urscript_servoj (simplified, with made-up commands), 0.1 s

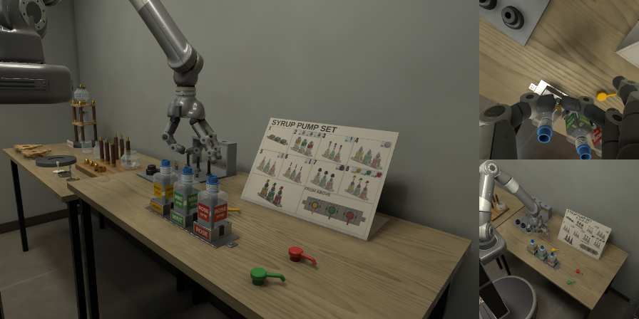R joints -48 50 -49 126 59 45 -18, 478 36 160, 1 0 -100, 69 -72 0, 6, tips 0 -17 157, 30 94 176, 0 12 160, -30 98 175. Torso joints 923. Base. Camera 88 -882 381, 52 82 -23, 85 -53 3
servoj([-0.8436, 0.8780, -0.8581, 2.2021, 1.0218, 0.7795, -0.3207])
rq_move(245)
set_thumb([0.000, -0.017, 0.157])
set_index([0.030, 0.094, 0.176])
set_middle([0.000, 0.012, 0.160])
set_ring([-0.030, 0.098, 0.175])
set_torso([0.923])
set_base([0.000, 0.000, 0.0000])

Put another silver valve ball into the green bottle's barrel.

servoj([-0.7499, 0.8242, -0.8605, 2.2638, 1.0101, 0.7384, -0.4740])
rq_move(255)
set_thumb([0.000, -0.012, 0.155])
set_middle([0.000, 0.002, 0.154])
set_ring([-0.030, 0.097, 0.176])
set_base([0.000, 0.000, -0.0001])
